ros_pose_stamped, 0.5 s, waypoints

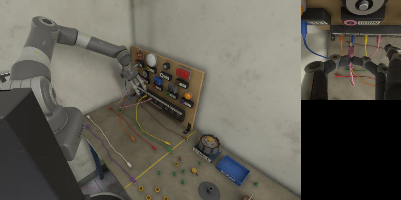R 685 -282 201, 30 -19 -93, -79 -60 -13, 0, tips 0 -13 158, 30 96 176, 0 10 160, -30 95 177. Base. Camera -367 -329 798, 82 -6 -58, -7 -100 0
pose: {position: {x: 0.6850, y: -0.2816, z: 0.2014}, orientation: {x: 0.876, y: -0.446, z: 0.181, w: 0.018}}
gripper: {position: 0.0000}
thumb: {thumb_x: 0.0000, thumb_y: -0.0129, thumb_z: 0.1576}
index: {index_x: 0.0303, index_y: 0.0960, index_z: 0.1759}
middle: {middle_x: 0.0000, middle_y: 0.0102, middle_z: 0.1596}
ring: {ring_x: -0.0303, ring_y: 0.0947, ring_z: 0.1766}
base: {forward: 0.0000, left: 0.0000, turn_left: 0.000}

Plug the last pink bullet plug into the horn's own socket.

pose: {position: {x: 0.7008, y: -0.2960, z: 0.2012}, orientation: {x: 0.876, y: -0.446, z: 0.184, w: 0.014}}
thumb: {thumb_x: 0.0000, thumb_y: -0.0060, thumb_z: 0.1535}
index: {index_x: 0.0303, index_y: 0.0956, index_z: 0.1761}
middle: {middle_x: 0.0000, middle_y: -0.0007, middle_z: 0.1536}
ring: {ring_x: -0.0303, ring_y: 0.0946, ring_z: 0.1767}
